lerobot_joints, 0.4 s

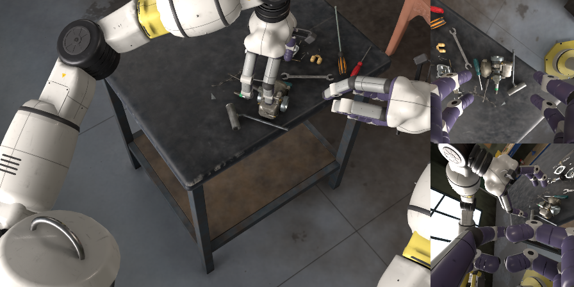R joints 98 -3 -46 24 124 -99 78, 818 120 354, -36 86 -35, 62 -5 -78, 0, tips 0 0 235, 29 18 173, -29 18 173, -29 -18 173. L joints 113 30 -93 63 -77 105 -117, 844 360 186, 1 0 -100, -87 -49 -1, 137, tips 30 81 235, 29 -81 235, -29 -81 235, -29 81 235. Torso joints 513. Camera 181 -319 1362, 29 43 -85, 78 -62 -4
{"right_j1.pos": 97.9, "right_j2.pos": -2.6, "right_j3.pos": -46.3, "right_j4.pos": 24.3, "right_j5.pos": 123.7, "right_j6.pos": -99.1, "right_j7.pos": 78.3, "right_grip.pos": 0, "right_thumb_x.pos": 0.1, "right_thumb_y.pos": 0.4, "right_thumb_z.pos": 235.0, "right_index_x.pos": 29.5, "right_index_y.pos": 18.0, "right_index_z.pos": 172.9, "right_middle_x.pos": -29.5, "right_middle_y.pos": 17.7, "right_middle_z.pos": 173.1, "right_ring_x.pos": -29.5, "right_ring_y.pos": -17.7, "right_ring_z.pos": 173.0, "left_j1.pos": 112.6, "left_j2.pos": 30.3, "left_j3.pos": -93.0, "left_j4.pos": 62.5, "left_j5.pos": -76.6, "left_j6.pos": 105.5, "left_j7.pos": -116.9, "left_grip.pos": 68, "left_thumb_x.pos": 29.8, "left_thumb_y.pos": 81.0, "left_thumb_z.pos": 234.7, "left_index_x.pos": 29.5, "left_index_y.pos": -81.2, "left_index_z.pos": 235.0, "left_middle_x.pos": -29.5, "left_middle_y.pos": -81.4, "left_middle_z.pos": 234.7, "left_ring_x.pos": -29.5, "left_ring_y.pos": 81.2, "left_ring_z.pos": 235.0, "t1.pos": 512.7}

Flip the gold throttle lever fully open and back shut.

{"done": true}
